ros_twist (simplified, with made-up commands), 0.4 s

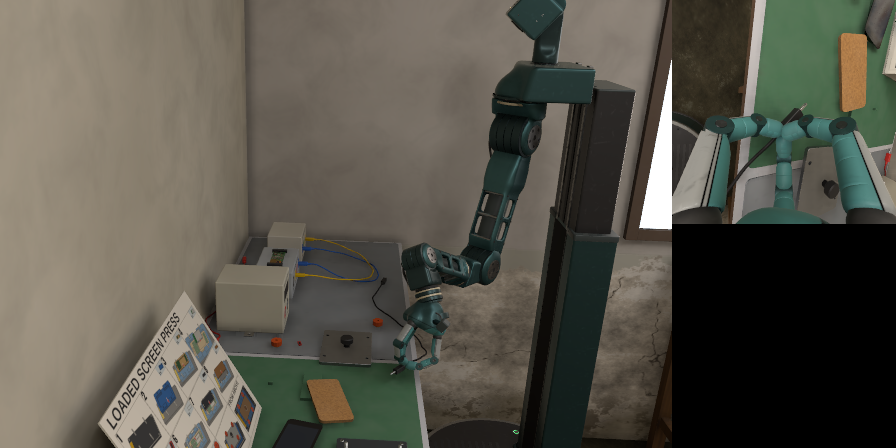R 348 374 34, 40 39 -83, 90 -33 28, 1, tips 0 -10 137, 5 3 134, -9 5 137. Base. Camera 441 1624 791, 5 -94 -33, -100 -6 3

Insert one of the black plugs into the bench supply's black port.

twist: {linear: {x: 0.037, y: 0.015, z: 0.075}, angular: {x: 0.02, y: 0.02, z: -0.25}}
gripper: {position: 0.000}
thumb: {thumb_x: 0.000, thumb_y: 0.000, thumb_z: 0.000}
index: {index_x: 0.000, index_y: 0.000, index_z: 0.000}
middle: {middle_x: 0.000, middle_y: 0.000, middle_z: 0.000}
cmd_vel: {linear: {x: 0.000, y: 0.000}, angular: {z: 0.000}}
